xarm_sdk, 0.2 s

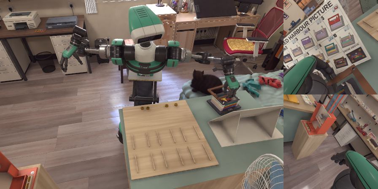R 327 -449 309, 0 0 -100, 76 -65 0, 96, tips 15 -12 123, 21 106 124, 4 106 125, -13 107 122, -28 104 102. L 352 559 152, 1 0 -100, -91 -40 0, 10, tips 15 -34 124, 23 -59 125, 6 -59 125, -10 -42 56, -22 -42 51. Base. Camera 1264 68 925, -75 -6 -66, -8 100 0
right.set_servo_cartesian([326.9, -449.0, 308.6, -179.9, -0.1, 49.4])
right.set_gripper_position(850)
right.move_thumb(15.0, -12.1, 123.1)
right.move_index(21.1, 105.7, 124.2)
right.move_middle(4.0, 106.3, 125.3)
right.move_ring(-12.5, 106.7, 121.6)
right.move_little(-28.1, 104.4, 102.2)
left.set_servo_cartesian([351.6, 558.7, 152.2, -179.7, -0.3, -66.2])
left.set_gripper_position(87)
left.move_thumb(14.9, -34.3, 124.1)
left.move_index(23.3, -59.2, 125.4)
left.move_middle(6.4, -59.0, 124.9)
left.move_ring(-10.4, -42.0, 56.2)
left.move_little(-21.9, -41.9, 50.8)
base.move(0.0, 0.0, 0.0)

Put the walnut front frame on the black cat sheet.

right.set_servo_cartesian([326.9, -449.2, 308.8, -179.9, -0.1, 49.4])
right.move_thumb(14.9, -12.0, 123.1)
left.set_servo_cartesian([334.1, 603.8, 147.1, -179.8, 0.0, -65.2])
left.set_gripper_position(0)
left.move_thumb(15.8, -44.9, 120.9)
left.move_index(22.5, -54.9, 123.9)
left.move_middle(6.1, -54.0, 122.9)
left.move_ring(-10.6, -42.2, 56.0)
left.move_little(-21.5, -41.9, 50.7)
